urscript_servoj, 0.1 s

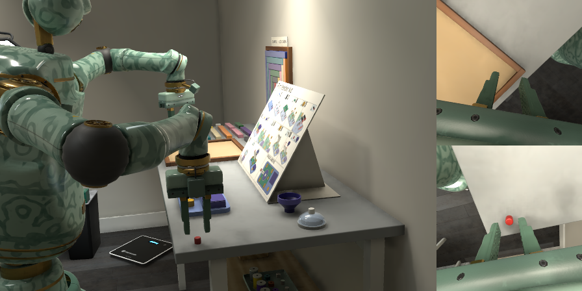R joints 88 65 -84 127 114 -107 6, 416 -274 37, -1 -1 -100, 100 -1 -1, 30. L joints 138 72 -123 118 131 -103 13, 443 353 130, 1 0 -100, -89 -46 -1, 34. Torso joints 224. Base. Camera 324 -1183 414, 15 96 -22, 98 -17 -5
servoj([1.5391, 1.1339, -1.4698, 2.2138, 1.9939, -1.8619, 0.1061]) # right
rq_move(185) # right
servoj([2.4024, 1.2501, -2.1418, 2.0674, 2.2814, -1.7892, 0.2245]) # left
rq_move(177) # left
set_torso([0.224])
set_base([0.000, 0.000, 0.0000])

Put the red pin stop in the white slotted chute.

servoj([1.4947, 1.1271, -1.4749, 2.2029, 1.9316, -1.8247, 0.0871]) # right
set_base([0.000, 0.000, -0.0002])
